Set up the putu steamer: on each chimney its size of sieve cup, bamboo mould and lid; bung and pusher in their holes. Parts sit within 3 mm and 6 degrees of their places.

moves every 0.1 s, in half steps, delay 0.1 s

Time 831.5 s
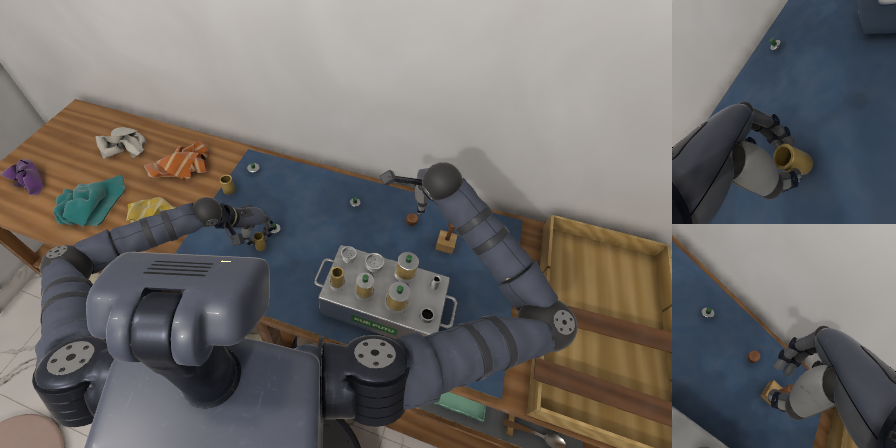C554 R548690404500600500517500599025t514527624i524567625m507566625r490541566l478539559e589670319 L440742416500600500423500436026t515476624i524435625m507434625r490459565l478461559e353685359

L500486500i499507498m499507497r500500497e496488501
L502470499t501486497i499508498r500500497l501499498e495480504
L511450496l500500498e501476508
L526436488r500500497l500500498e507476512
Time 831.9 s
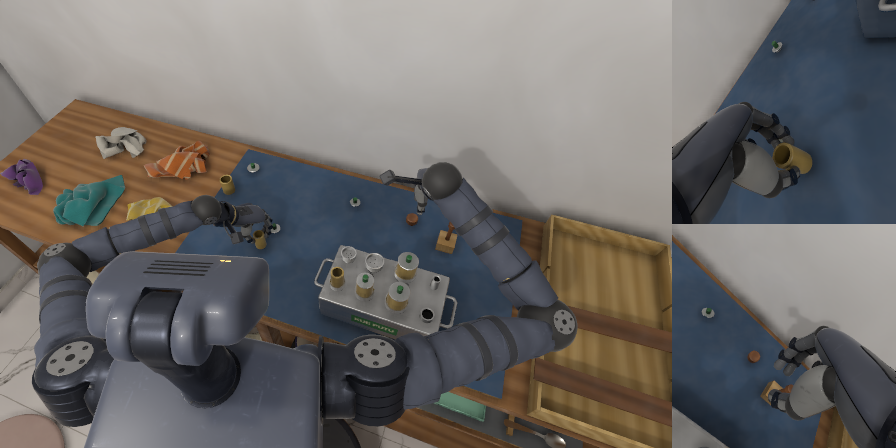C554 R547690404500600500517500599025t514527624i524567625m507566625r490541566l478539559e589670319 L440739416500600500423500436025t515474624i524434625m506434625r490459562l479460556e353683359

L548430480500502500500e521472522
L567430473500504500500r500499497l500499498e535472530
L578434469500504500500e547474534
L583442465500504500500e553474534
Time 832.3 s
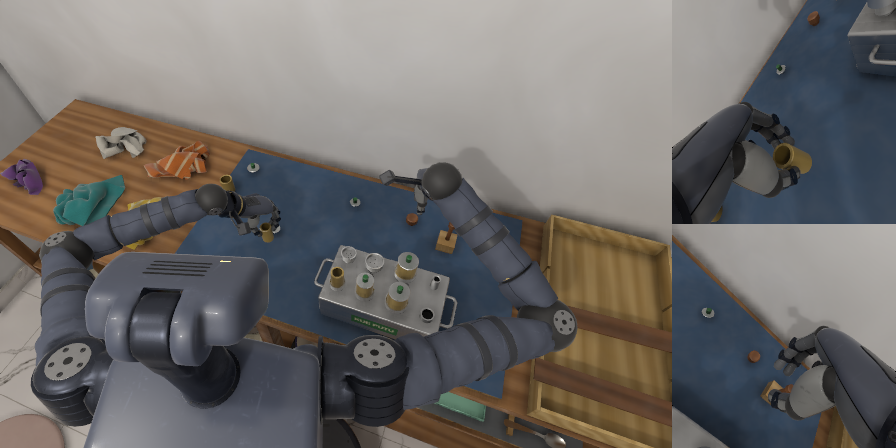C554 R547690404501600500517500599025t514527624i524567625m507566625r490541566l478539559e589670319 L450724412500600500423501437025t515474624i524435625m506434625r490459559l479460554e357677364

L585448464500504500500r499499498l500499498
L587452463500506500500
L590456462
L592458461500504500500
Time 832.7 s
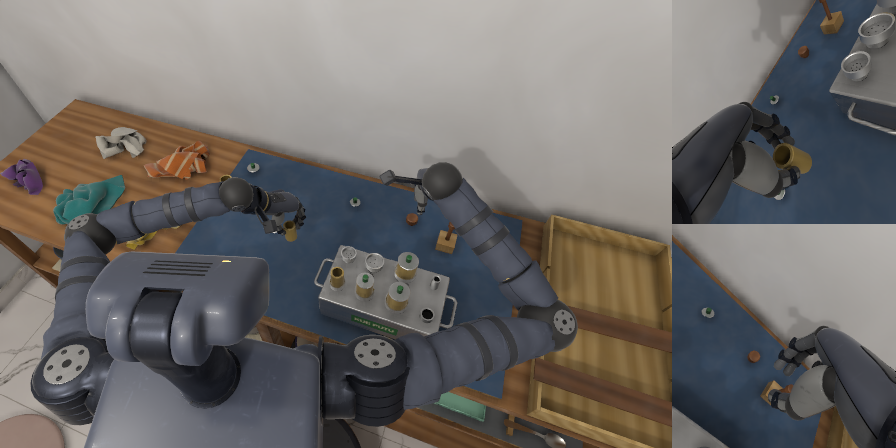C554 R547690404500600500517500599025t514527624i524567625m507566625r490541566l478539559e589670319 L468713404500600500420500439025t515474624i524435625m506434625r490458556l478459551e371672371

L592464461500504500500
L590470462500504500500e581476517
L587476463499504498500
L581484465499504498500
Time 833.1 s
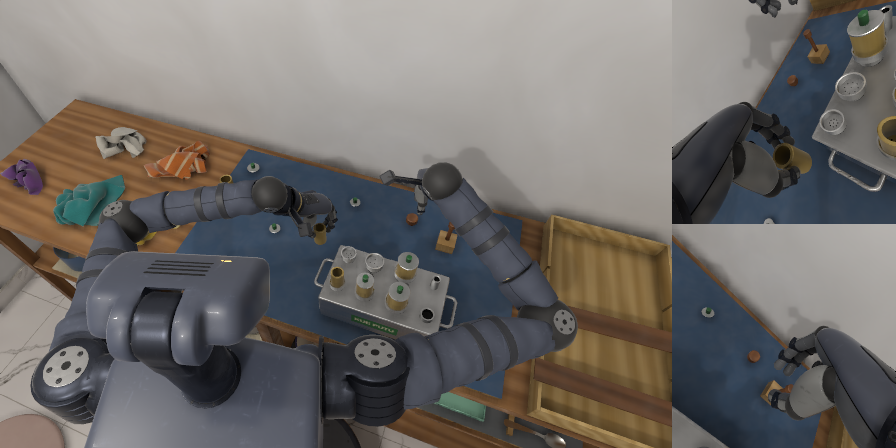C554 R548690404501600500517500599025t514527624i524567625m507566625r490541566l478539559e589670319 L489705395500600500419500442025t515474624i524435625m506434625r490458556l478458551e389667376

L566496471500502500500
L548506480
L526512490
L509514496
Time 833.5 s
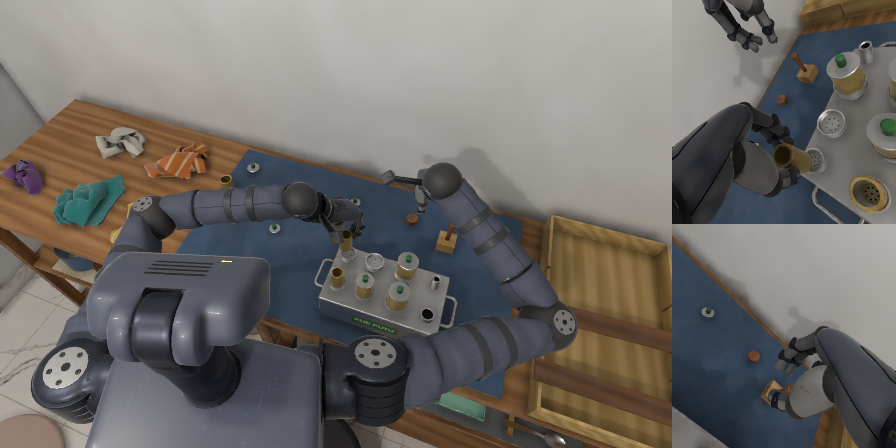C554 R548690404500600500517500599025t514527624i524567625m507566625r490541566l478539559e589670319 L503703389500600500418500443025t515474624i524435625m506434625r490458556l478458551e403666376

L502510499
hold
hold
hold
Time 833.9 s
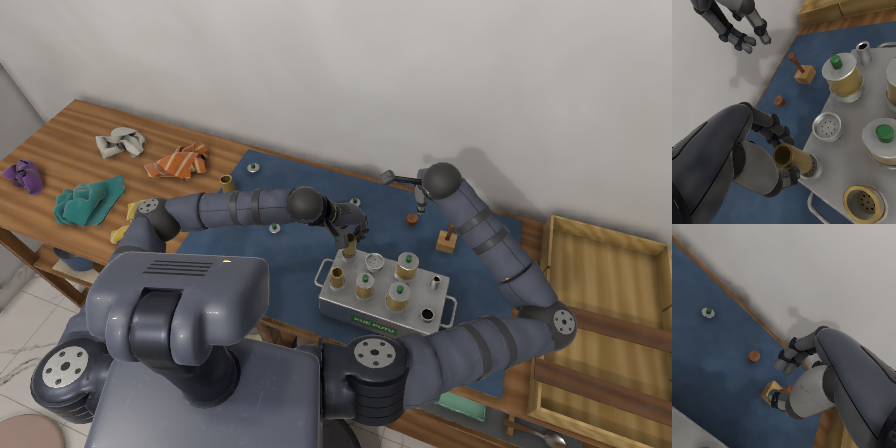C554 R547690404500600500517500599025t514527624i524567625m507566625r490541566l478539559e589670319 L505705389500600500418500443025t515474624i524435625m506434625r490458556l478458551e404667376

L497500499
L496504495
L495508493
L497510497
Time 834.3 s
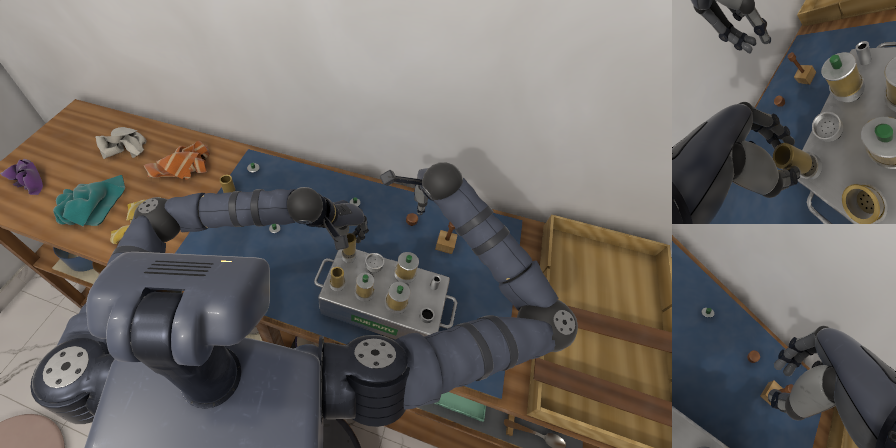C554 R548690404500600500517500599025t514527624i524567625m507566625r490541566l478539559e589670319 L505706388500600500418500443025t515474624i524435625m506434625r490458556l478458551e404667376

L499510498
L500510500
L500512500
L500512500
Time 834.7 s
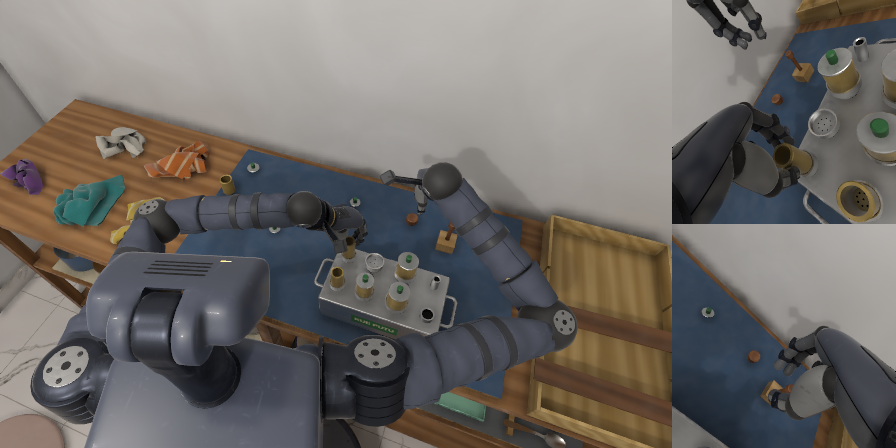C554 R548690404500600500517500599025t514527624i524567625m507566625r490541566l478539559e589670319 L504708388500600500418500443025t515474624i524435625m506434625r490458556l478458551e404669376

L500510500
L500508500
L499506498
hold
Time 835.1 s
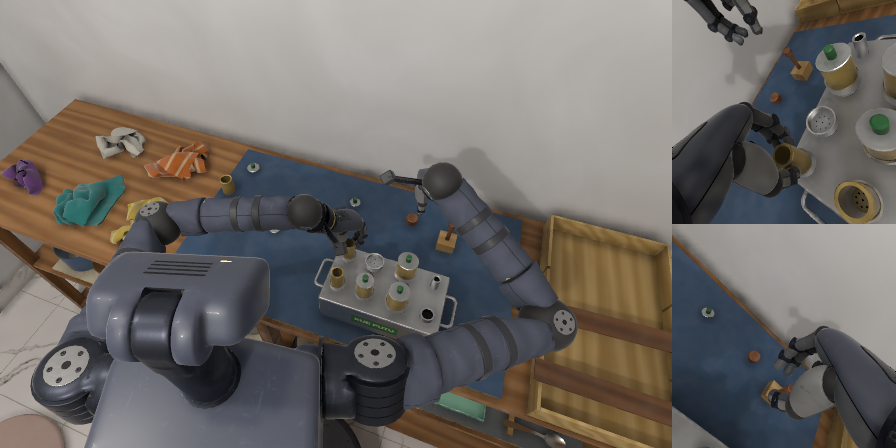C554 R548690404500600500517500599025t514527624i524567625m507566625r490541566l478539559e589670319 L504710388500600500418500443025t515474624i524435625m506434625r490458556l478458551e403670376

hold
Li498507498m501506498r500499500
L500498500t500493498i499504499m500503499
Lt500501500i501500500m499500500r500501500
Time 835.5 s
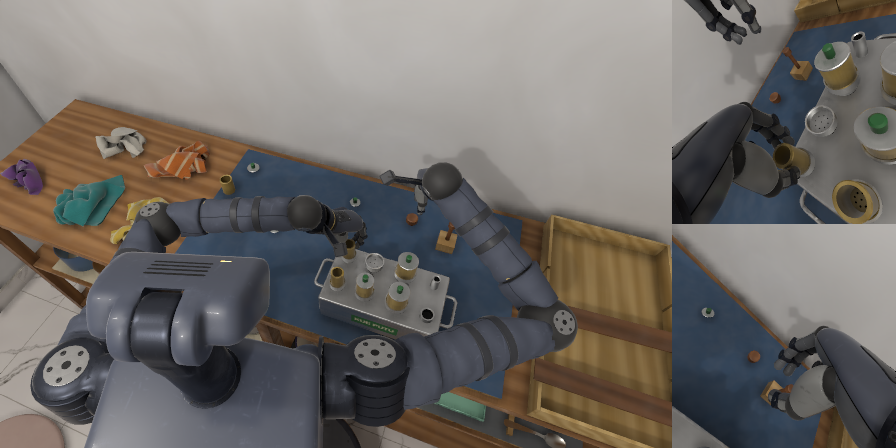C554 R548690404500600500517500599025t514527624i524567625m507566625r490541566l478539559e589670319 L504711388500600500418500443025t515474624i524435625m506434625r490458556l478458551e403670376

L500496500t500502500i501498500m499498500r500501500
L500494500t500502500i500497500m500497500
L500484500t500503500i500496500m500496500
L500468500t500499500i500499500m500501500e499474503
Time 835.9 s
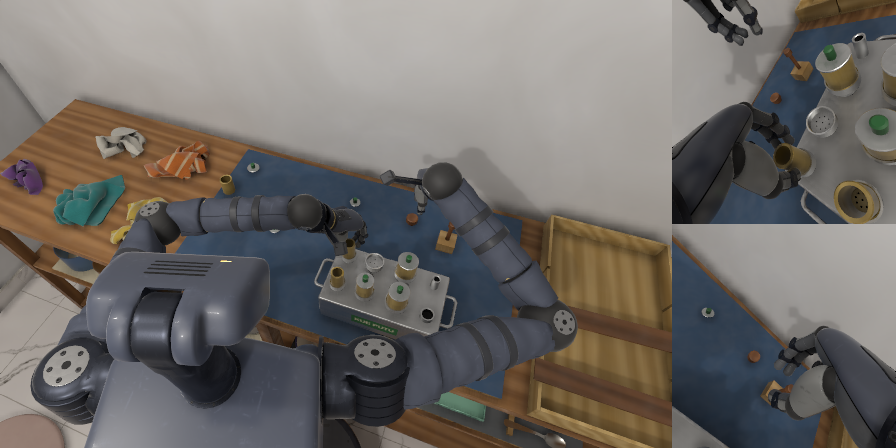C554 R548690404500600500517500599025t514527624i524567625m507566625r490541566l478539559e589670319 L504710388500600500418500443030t515477624i524432625m505431625r490458556l478458551e404670376

L500448500m500501500r500502503l500501501
L494438502t500497500i499501500m501502500r500501506l501502505
L470460522m501500500r500501505l500501504
L442492545t500499500l500501503
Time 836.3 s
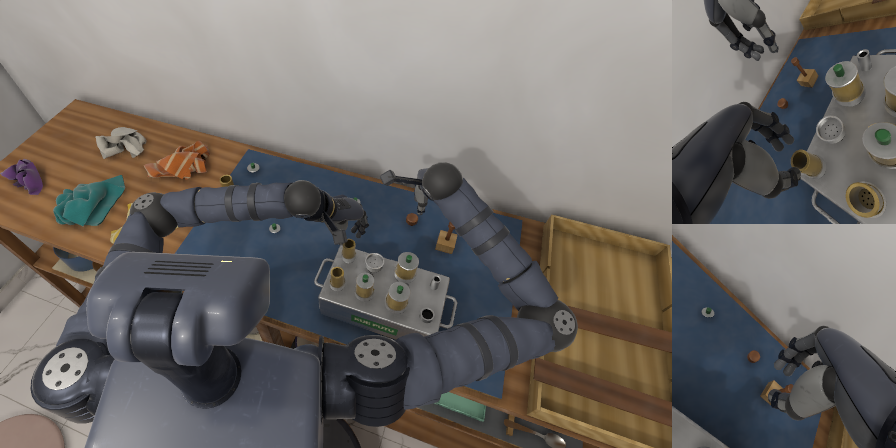C554 R548690404500600500517500599025t514527624i524567625m507566625r490541566l478539559e589670319 L503699389500600500418500443029t515475624i524432625m506432625r490460560l478460554e404664376

L427520557500498500500r500500502l501502503
L424538558500496500500r500500502l501501503
L426546558500496500500r500500502
L427548557500496500500r500500502
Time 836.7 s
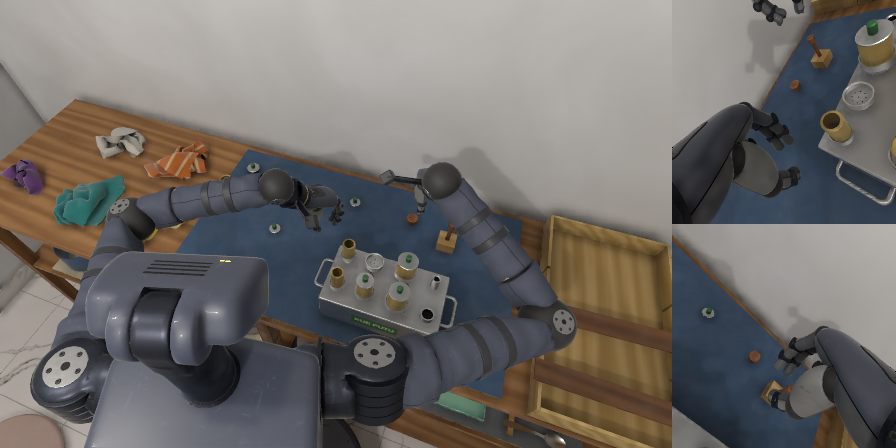C554 R547690404500600500517500599025t514527624i524567625m507566625r490541566l478539559e589670319 L488704401500600500419500442028t515475624i524432625m506432625r490460563l479462558e391667376

L427550557500496500500r500500502l500500502e444524487
L427552555500496500500r500500502e448520485
L429554554500496500500
L430558554500496500500
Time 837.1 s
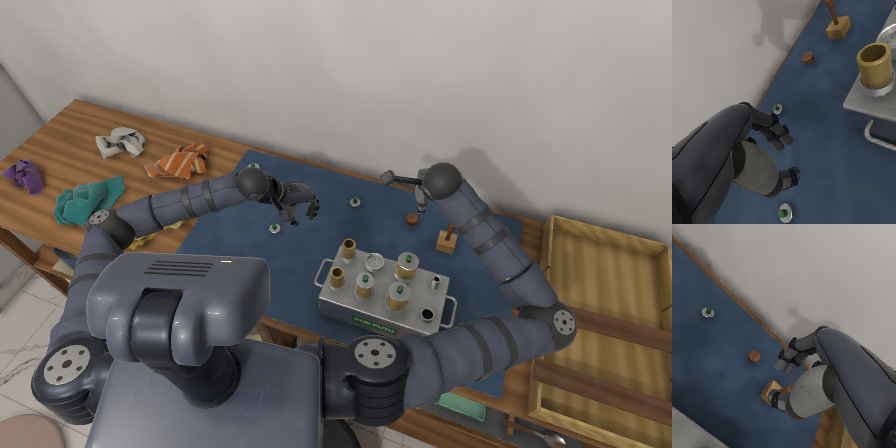C554 R547690404500600500517500599025t514527624i524567625m507566625r490541566l478539559e589670319 L472715413500600500420500439028t515475624i524432625m506432625r490460566l478461560e378672373

L432558553500496500500
L434558552500496500500
L439558548500496500500
L445556542
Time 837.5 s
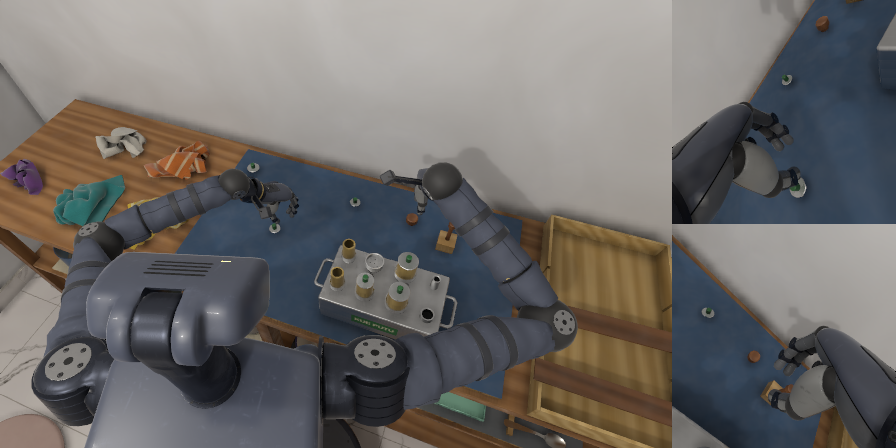C554 R548690404500600500517500599025t514527624i524567625m507566625r490541566l478539559e589670319 L457728425500600500422500437028t515475624i523432625m506432625r490460566l478461560e370679369

L458548531501498502500
L472542521
L487530511
L495520504
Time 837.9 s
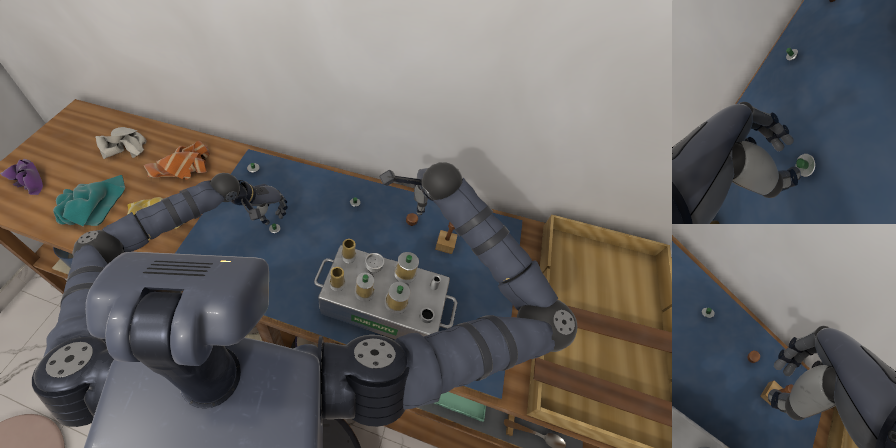C554 R547690404500600500517500599025t514527624i524567625m507566625r490541566l478539559e589670319 L449739431500600499423499436028t515475624i523432625m506432625r490460566l478461560e368684367

L498508501502498499500
hold
L500500500500500500500
L502500499
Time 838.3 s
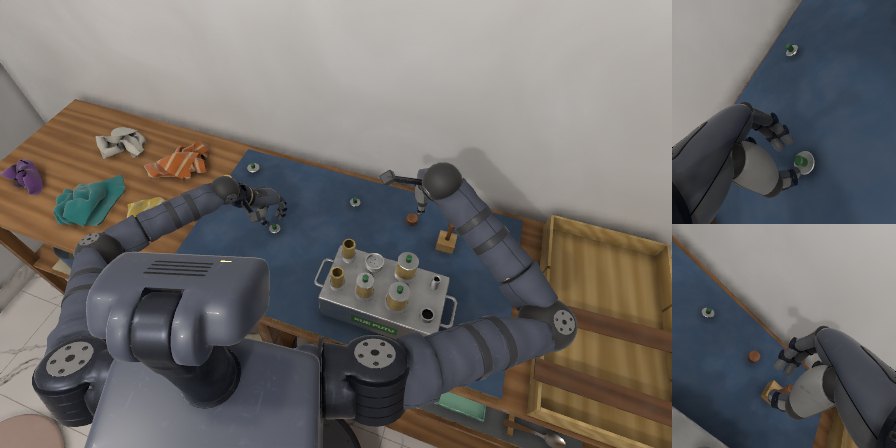C554 R547690404500600500517500599025t514527624i524567625m507566625r490541566l478539559e589670319 L449740431500600500423500436028t515475624i523432625m506432625r490460566l478461560e368685367

L502500499
L501508497
L499516496t500497500i500502500m500502500
L499524496t500496499m500501500l500499499e499504498
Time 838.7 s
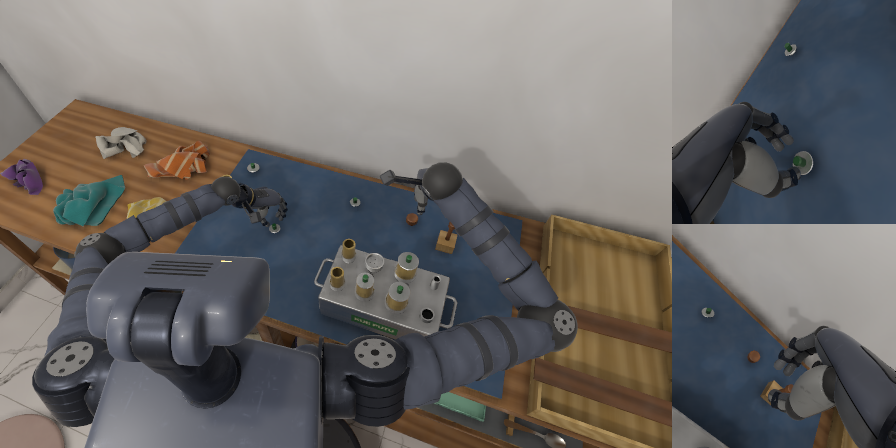C554 R548690404500600500517500599025t514527624i524567625m507566625r490541566l478539559e589670319 L449742431500600500423500436028t515475624i523432625m506432625r490460566l478461560e368685367

L499528498t500497500i500503500m500503500l500499500
L500522500t500496500i500505500m500504500
L500514500m500504500
L500508500t500496500i500505500m500504500
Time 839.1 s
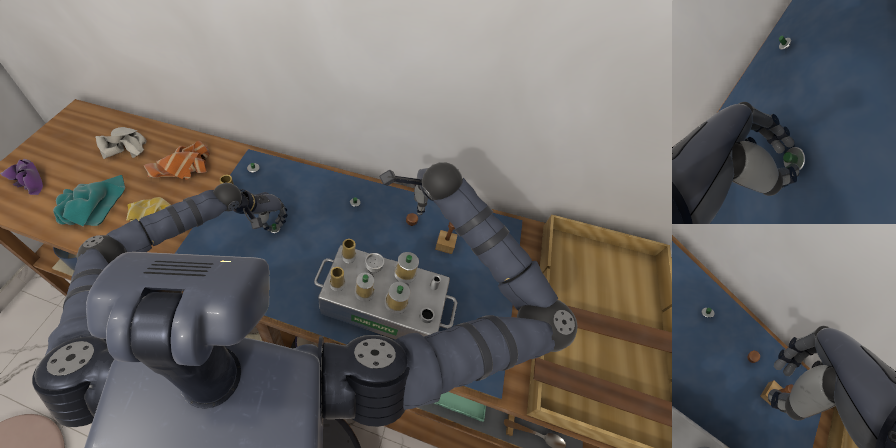C554 R548690404500600500517500599025t514527624i524567625m507566625r490541566l478539559e589670319 L449747431500600500423500436019t515470624i524436625m506436625r490460566l478461560e369687366

Lt500496500i500505500m500504500
L499502498t500496500i500505500m500504500
L500502500t500496500i500505500m500505500
Lt500496500i500505500m500505500
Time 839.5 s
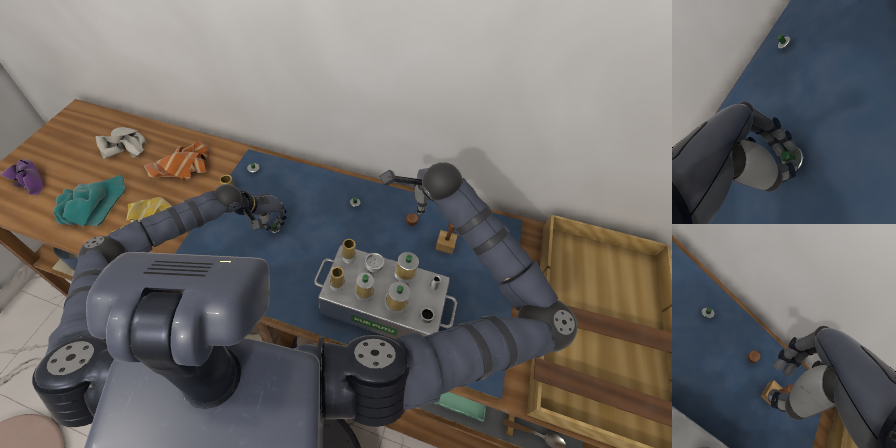C554 R547690404500600500517500599025t514527624i524567625m507566625r490541566l478539559e589670319 L449748431500600500423500436010t515466624i524442625m506440625r490460566l478460560e369688366

Lt500501500i500505500m500502500
Lt500499500i500503500
Lt500494498i499502499m500502499l501500499
L499498498t501488497i499502498m500504498r500500497l501500498
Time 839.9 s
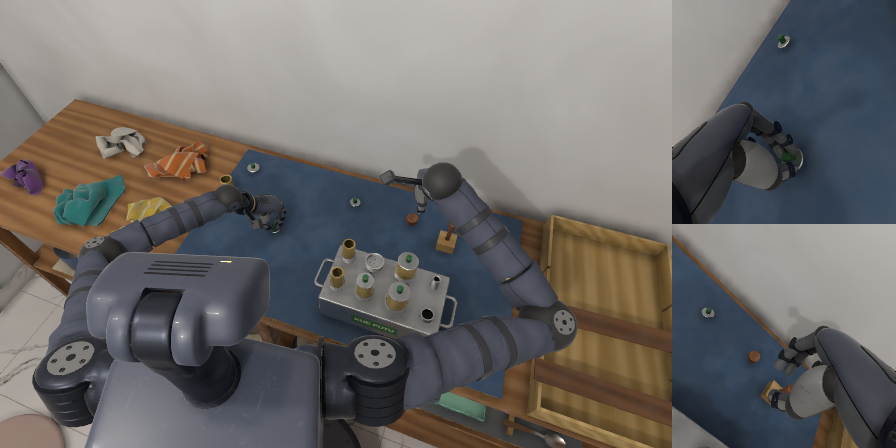C554 R548690404500600500517500599025t514527624i524567625m507566625r490541566l478539559e589670319 L449748431500600500423500436008t515467625i524446626m506442625r490460566l478460560e369688366

L499486498t501490497l501500497
L499470498i499504499m500505498r500500497
L507450491r500500497l500500498
L519436476500504500500t500492498r500500497l500500498
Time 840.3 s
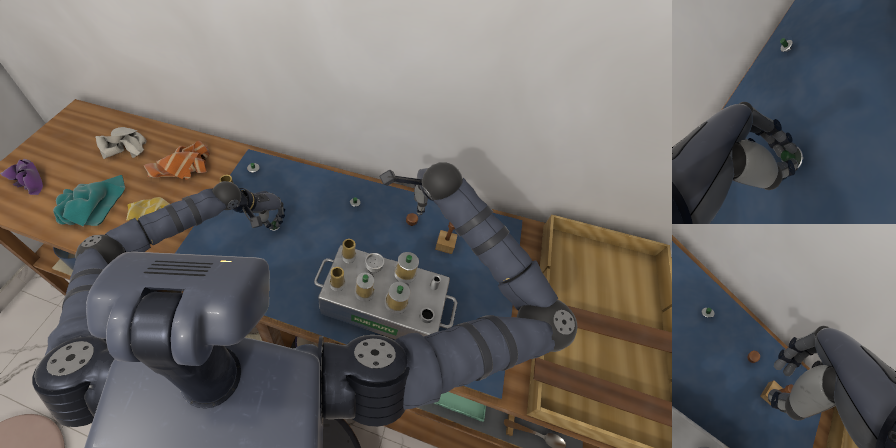C554 R547690404500600500517500599025t514527624i524567625m507566625r490541566l478539559e589670319 L449743430500600500423500436006t516464624i524445626m507442625r490460563l479460557e368687366

L531428458500506500500l500500498
L542426446500506500500r500500497l501499498
L547430438500506500500t501491497l501499498e504464511
L551436432498506501500t501489497i499504498m499506498r500499497l500499498
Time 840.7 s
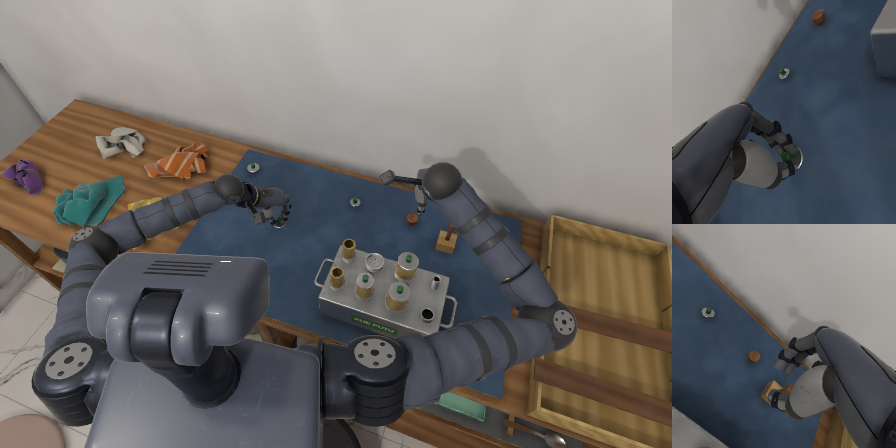C554 R547690404500600500517500599025t514527624i524567625m507566625r490541566l478539559e589670319 L457728421500600501421500439006t515465625i523446626m507442625r490460560l479460554e367681367

L554442428498508501500t501488496i499505498m499507497l500500498
L556444428499508498500l500499498
L556446428499508498500r500499499
L556450426498508501500l500499499
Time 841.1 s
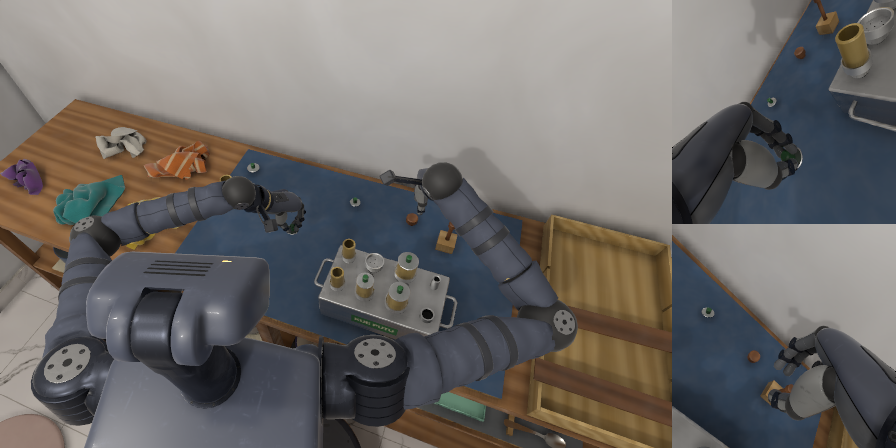C554 R548690404500600500517500599025t514527624i524567625m507566625r490541566l478539559e589670319 L468715405501600500418501443005t515464624i524446625m506442626r490459557l479459552e370675370

L557454423498508501500
L559456423500508500500r499499499e547470517
L560458422500508500500
L560462422500508500500
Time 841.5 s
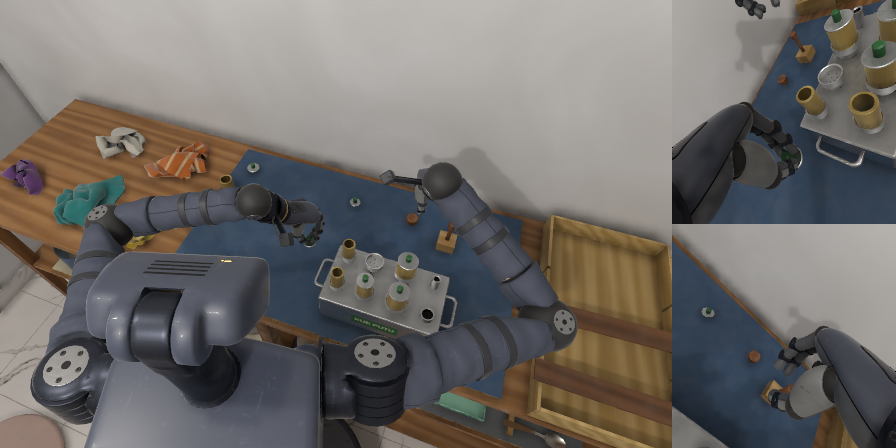C554 R547690404500600500517500599025t514527624i524567625m507566625r490541566l478539559e589670319 L481705388500600500414500448005t515464624i524446625m506442626r490458556l478458551e379669374

L557468425500506500500
L551476432498504501500
L543488443498504501500
L533500456
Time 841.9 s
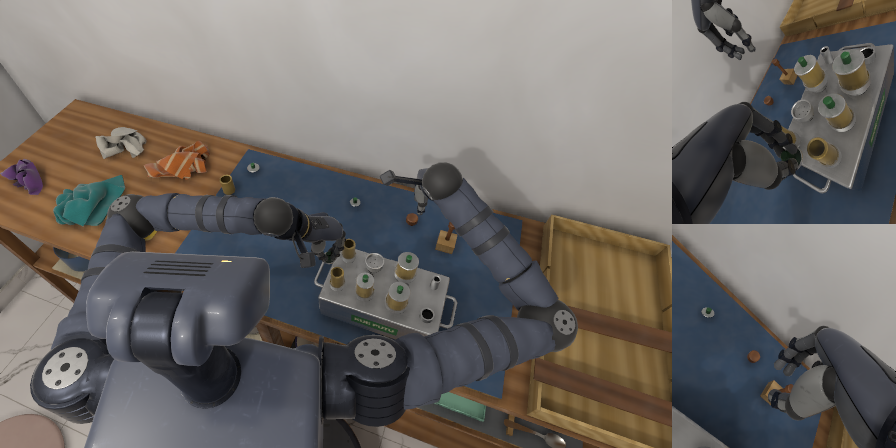C554 R548690404500600500517500599025t514527624i524567625m507566625r490541566l478539559e589670319 L493699372500600500412500452005t516464624i524446625m506442626r490458556l478458551e392665376

L518510474499502498500
L507512491
L500508500
hold
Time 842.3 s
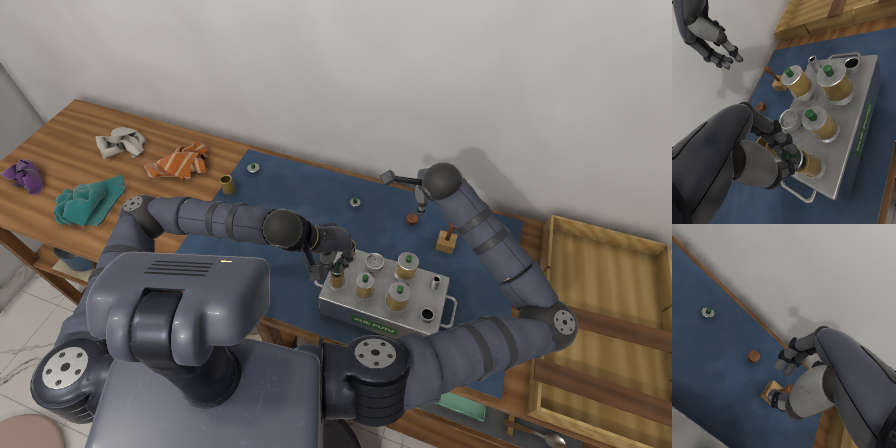C554 R547690404500600500517500599025t514527624i524567625m507566625r490541566l478539559e589670319 L497700368500600500412500453005t516464624i524446625m506442626r490458556l478458551e398665376

hold
hold
L499502498
L499506498
L499508498
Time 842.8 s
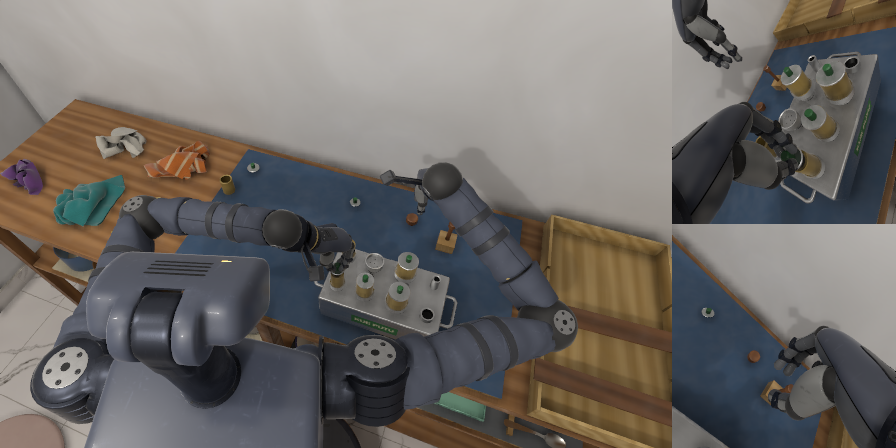C554 R548690404500600500517500599025t514527624i524567625m507566625r490541566l478539559e589670319 L497701368500600500412500453005t516464624i524446625m506442626r490458556l478458551e397666376

L500508500t500489496r500499500
L500510500
L500510500
L500508500
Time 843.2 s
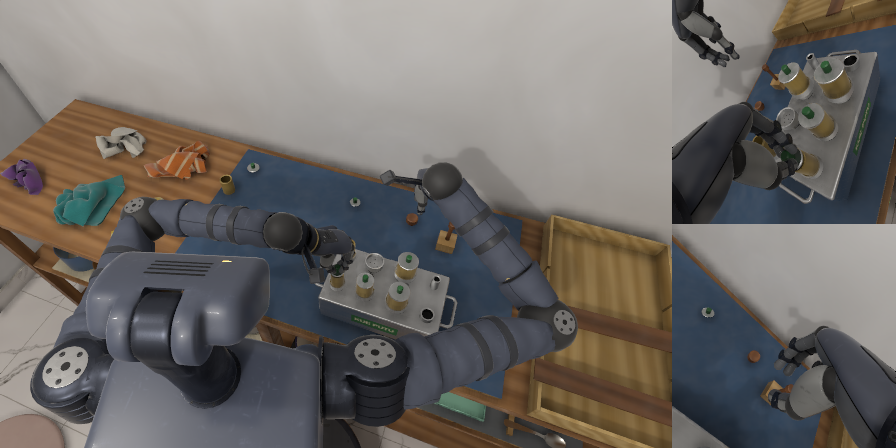C554 R548690404500600500517500599025t514527624i524567625m507566625r490541566l478539559e589670319 L497703368500600500412500453005t515464624i524446625m506443626r490457556l478458551e397667376

L500508500
L499508498
hold
hold
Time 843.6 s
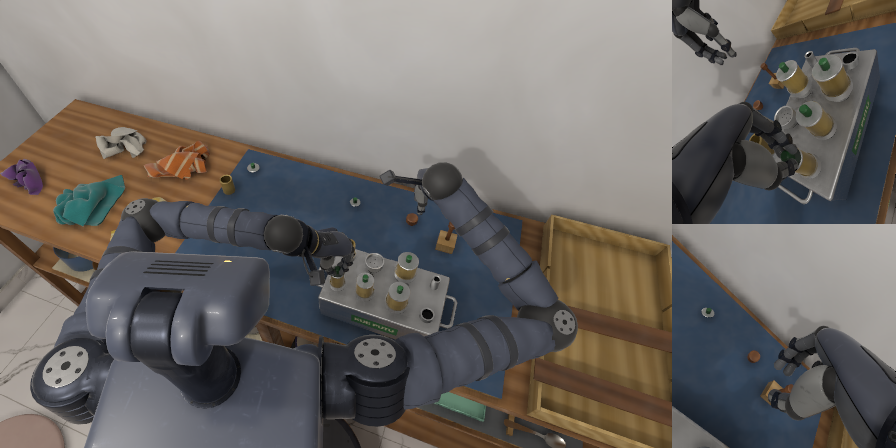C554 R548690404500600500517500599025t514527624i524567625m507566625r490541566l478539559e589670319 L497705367501600500412500453005t515464624i524446625m506443625r490457556l478458551e397668376

hold
L500498500t500494498i500502499m500504498
Lt500501500i500501500m500501500
L500498500t500501500i500498500m500498500
L500494500t500502500i500497500m500497500
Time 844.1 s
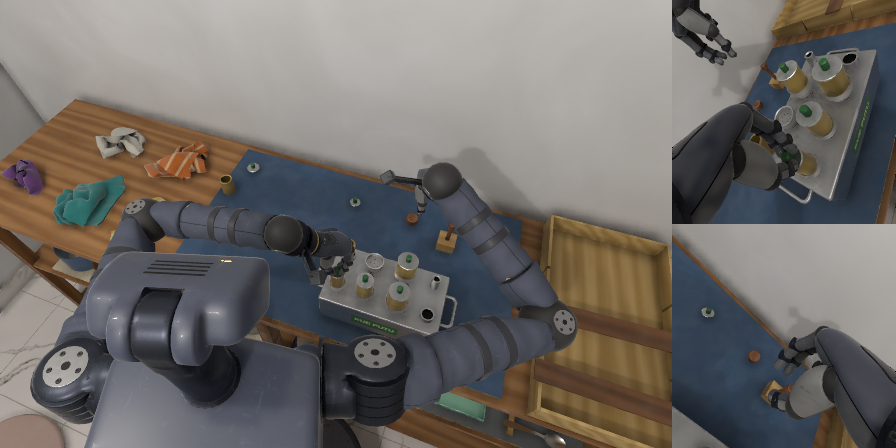C554 R548690404500600500517500599025t514527624i524567625m507566625r490541566l478539559e589670319 L497704368500600500412500453007t515466624i524446626m506442626r490457556l478458551e397668376

L500486500t500503500i500495500m500496500
L500474500501500502500t500508500i500489500m500492500r500501502l500501501
L500458500t500506500i500490500r500501504l500500503e505466502
L499446498l500501504
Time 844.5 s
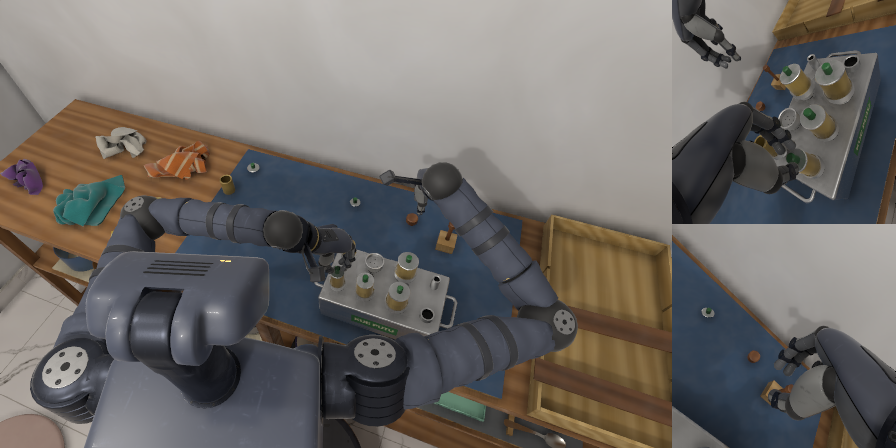C554 R547690404500600500517500599025t514527624i524567625m507566625r490541566l478539559e589670319 L497700368500600500412500453019t515471624i524438625m506436625r490458557l478459552e398666376

L499446498m500499500r500501506l501503504
L500456500r500501505l501502505
L500476500r500501505
L500496500r500500502
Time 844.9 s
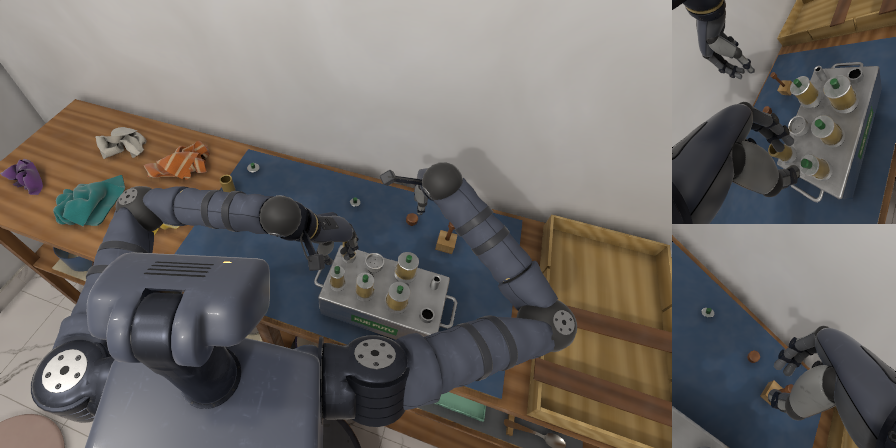C554 R548690404500600500517500599025t514527624i524567625m507566625r490541566l478539559e589670320 L497690367500600500412500453025t515473624i524433625m506433625r490459564l479461557e399659377

Lr500500502l500500502
hold
hold
hold
B500500494
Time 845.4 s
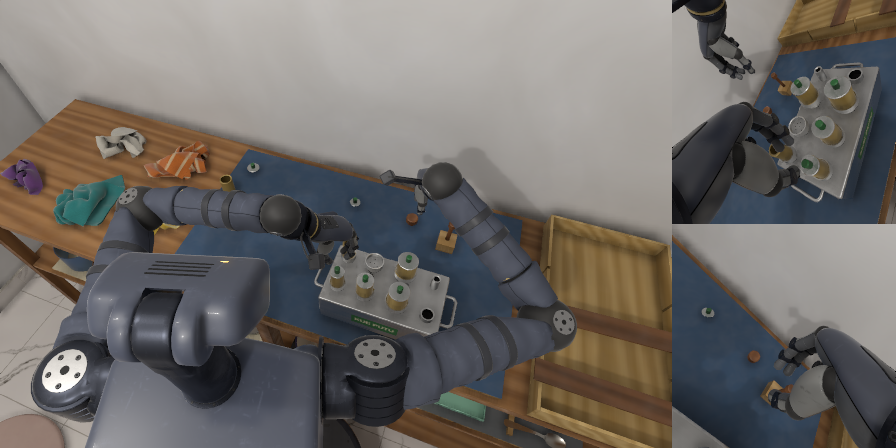C554 R547690404500600500517500599025t514527624i524567625m507566625r490541566l478539559e589670320 L497690368500600500412500453025t515473624i524433625m506433625r490459566l478461560e399659377

B500500483
B500500470
R503500497 B500500458
R505500496 L503500497 B500500448
